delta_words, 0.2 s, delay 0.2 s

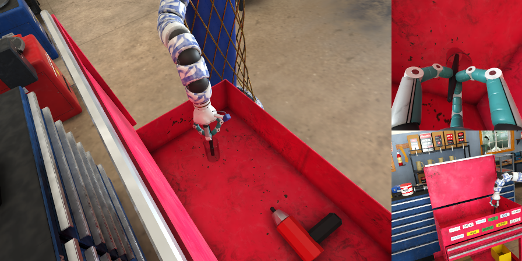R -56 752 546, 7 98 -19, -86 -4 -50, 9, tips 0 -16 133, 6 4 129, -12 9 132. Camera 1640, -12 79 61, 99 15 0

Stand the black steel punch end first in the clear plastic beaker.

R right 1 down 21 away 1 tipaway 0 close 9t500510494i498499498m510487488
